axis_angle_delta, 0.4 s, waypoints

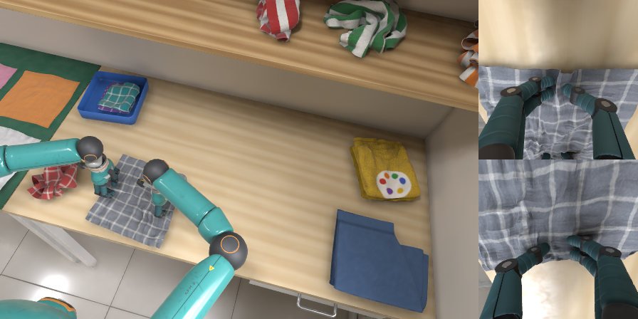R 548 -108 797, 1 1 -100, 100 -6 1, 26, tips 0 -22 145, 12 21 146, -12 22 146. L 561 95 795, -2 -1 -100, 100 -8 -2, 11, tips 0 14 143, 12 -14 145, -12 -14 145. Base. Camera 143 -402 1842, 53 8 -84, 25 -97 6

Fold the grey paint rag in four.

right position: 0.1 0.0 -0.4; rotation: -0.07 0.94 -0.32 0.1; gripper: 1.6; thumb: 0.0 0.3 -0.1; index: 0.0 -0.3 0.0; middle: 0.0 -0.3 0.0
left position: 0.0 0.0 -0.3; gripper: 1.4; thumb: 0.0 0.2 0.1; index: 0.0 -0.1 0.1; middle: 0.0 -0.1 0.1
